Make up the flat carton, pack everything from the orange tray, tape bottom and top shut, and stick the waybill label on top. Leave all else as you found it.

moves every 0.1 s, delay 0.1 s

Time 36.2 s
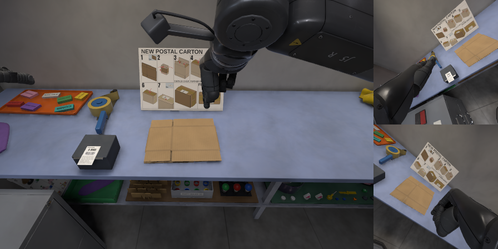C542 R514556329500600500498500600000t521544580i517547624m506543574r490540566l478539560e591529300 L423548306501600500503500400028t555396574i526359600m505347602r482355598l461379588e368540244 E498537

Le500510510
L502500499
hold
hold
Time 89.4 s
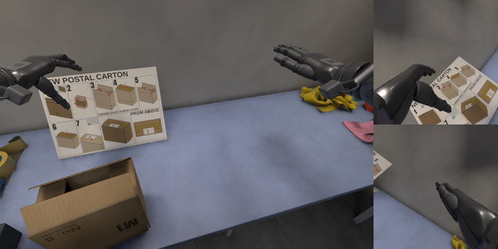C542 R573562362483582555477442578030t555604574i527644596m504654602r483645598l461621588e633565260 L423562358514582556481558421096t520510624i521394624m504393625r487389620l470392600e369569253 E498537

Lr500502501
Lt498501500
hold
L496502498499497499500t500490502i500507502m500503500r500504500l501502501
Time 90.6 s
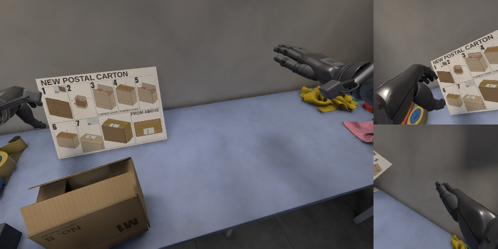C542 R573562362483582555477442578030t555604574i527644596m504654602r483645598l461621588e633565260 L394582348493590542557539427054t515488625i521419626m504418625r487419622l472414610e368571247 E498537

L452532484491462490500t501489498i500506499m500503499r500501500l500502499
Rl500499501 L453531483491462490500t500499500i500501500m500502500e505509511
Rl499502497 L453531483490462490500t500491500i500506500m500504500e506509513
L453531484490462490500t500504501i500498501m500500501e508510517
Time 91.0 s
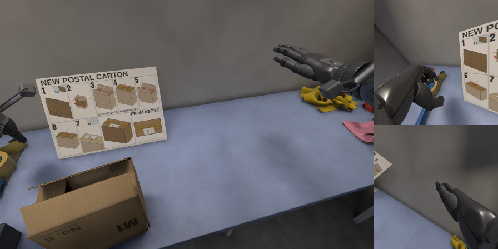C542 R573562362483582555477442578030t555604574i527644596m504654602r483645598l461619589e633565260 L373596340489597523593518469045t515482624i521423625m504421625r487420622l472418609e370574251 E498537

L452532484490461490500i500498500
L452532483491461490500m500499500
L453531483491462490500
Rl500502497 L456529484491465491500
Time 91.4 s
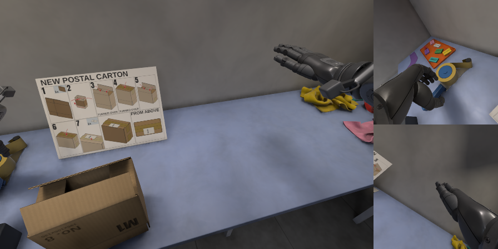C542 R573562362483582555477442578030t555604574i527644596m504654602r483645598l460621588e633565260 L353609333495600506598503520049t515485624i521421625m504420625r487420622l472418609e374579258 E498537

L473518490494478494500
L490506496498491498500
L500499499
hold
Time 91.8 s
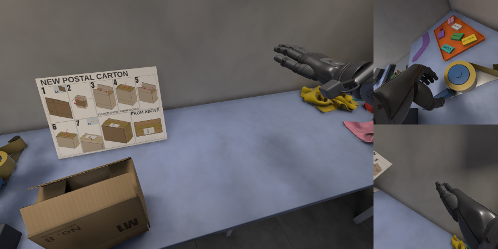C542 R573562362483582555477442578030t555604574i527644596m504654602r483645598l461620588e633565259 L346614330500600500592500539050t515485624i521421625m504420625r487420622l472418609e376580262 E498537

L501499499
hold
hold
L500499500
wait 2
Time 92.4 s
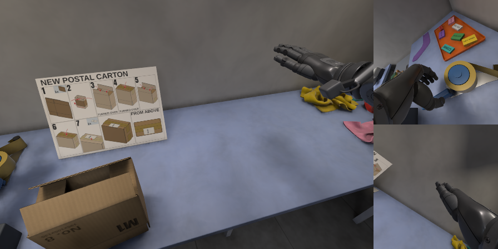C542 R573562362483582555477442578030t555604574i527644596m504654602r483645598l461620588e633565260 L346614331500600500592500539050t515485624i521421625m504420625r487420622l472418609e376580263 E498537

L501502499
L502516496
L504531494
L504536494500499500500
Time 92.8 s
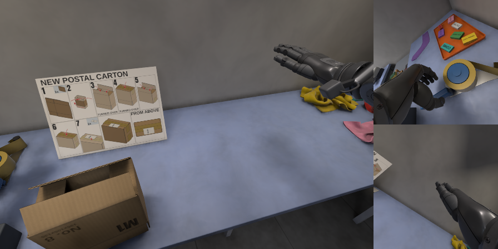C542 R573562362483582555477442578030t555604574i527644596m504654602r483645598l461620588e633565260 L347621329500600500592500539050t515485624i521421625m504420625r487420622l472418609e376582261 E498537

L503533495
L502528497e501507497
L501522498
L500512499
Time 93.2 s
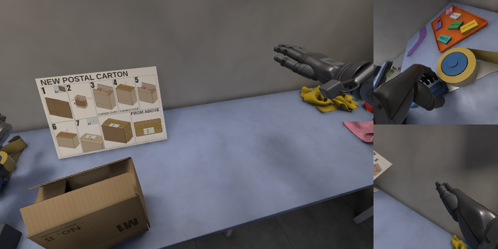C542 R573562362483582555477442578030t555604574i527644596m504654602r483645598l461621588e633565259 L348633328500600500592500540050t515485624i521421625m504420625r487420622l472418609e377586259 E498537

hold
hold
Lt500497500i500503500m500503500r500503500l500504500
Lt500495500i500505500m500505500r500505500l500507500
Lt500495500i500505500m500505500r500505500l500507500
